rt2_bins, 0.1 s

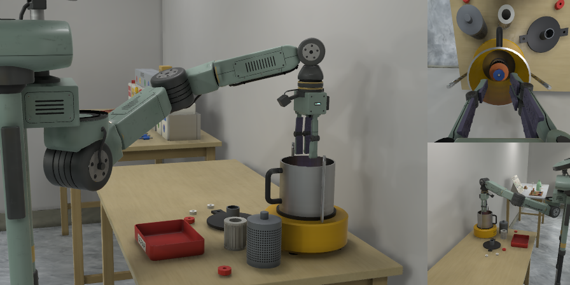R 804 100 251, 0 0 -100, -3 100 0, 44. Base. Camera 153 -1314 557, 27 95 -19, 96 -27 0

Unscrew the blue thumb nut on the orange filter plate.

0 128 128 123 128 128 128 162 128 128 128
